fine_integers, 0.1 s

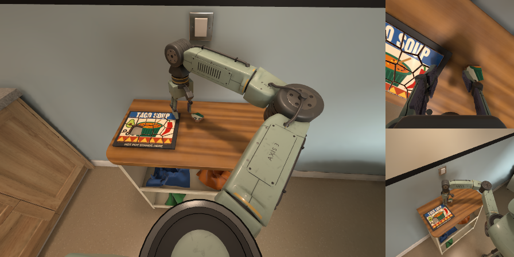R 713 112 911, -1 1 -100, 57 -82 -1, 56. Base. Camera 234 9 1341, 66 8 -75, 12 -99 0
71339,11172,91057,-29916,-9282,87,5588,0,0,0

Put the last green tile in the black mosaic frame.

73284,6566,90657,-29360,-10971,-39,5588,0,-4,0
